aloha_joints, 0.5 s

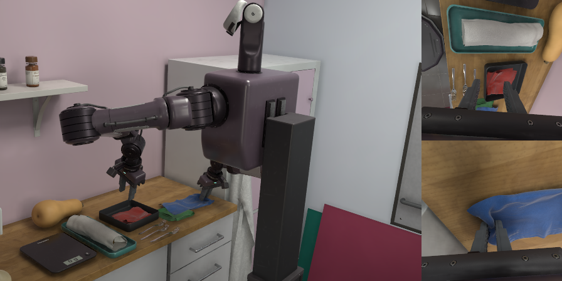R joints -9 2 18 93 -22 -61 15, 467 -326 896, 38 -1 -93, 16 99 5, 12. L joints 78 62 -100 127 -55 -30 55, 416 164 1073, 35 -17 -92, 94 3 35, 40. Torso joints 941. Base. Camera -739 1156 1708, 60 -75 -27, -77 -64 6
[1.361, 1.079, -1.753, 2.214, -0.967, -0.518, 0.957, 0.36, -0.156, 0.043, 0.305, 1.620, -0.381, -1.069, 0.262, 0.11, 0.941, 0.000, 0.000, 0.000]

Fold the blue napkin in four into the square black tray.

[1.361, 1.078, -1.753, 2.213, -0.968, -0.517, 0.958, 0.36, -0.157, 0.042, 0.293, 1.613, -0.371, -1.062, 0.264, 0.02, 0.940, 0.000, 0.000, -0.001]
